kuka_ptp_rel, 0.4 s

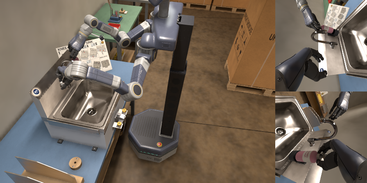R joints -41 80 -11 49 17 -80 -49, 536 279 1192, 52 2 -85, -1 100 1, 16, tips 15 31 124, 24 63 125, 6 61 125, -10 42 56, -22 42 51. L joints 83 82 -41 64 101 -93 -89, 459 561 1214, 54 20 -82, -47 88 -10, 37, tips 15 -21 124, 24 -73 125, 6 -73 125, -10 -41 66, -22 -39 60. Torso joints 629. Base. Camera -91 1251 1927, 16 -71 -69, -97 -23 2

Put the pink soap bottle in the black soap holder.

R: PTP_REL {A1 0.24, A2 -0.21, A3 0.10, A4 -1.01, A5 0.15, A6 1.14, A7 -0.61}
R: GRIP(1.6)
L: GRIP(37.2)
